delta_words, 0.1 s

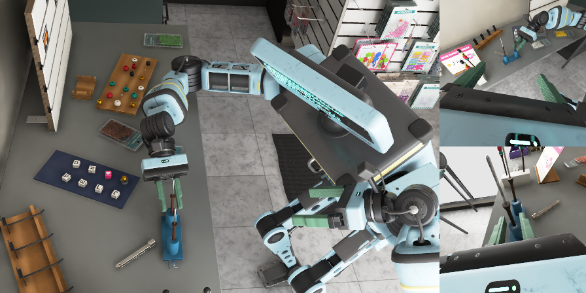R -15 952 696, 25 40 -88, -96 1 -27, 28. L 263 760 577, -82 50 29, 47 30 83, 110. Base. Camera 1832, 8 72 69, 99 -11 0

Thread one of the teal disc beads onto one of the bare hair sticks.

R left 2 up 6 away 7 L right 0 B500500500
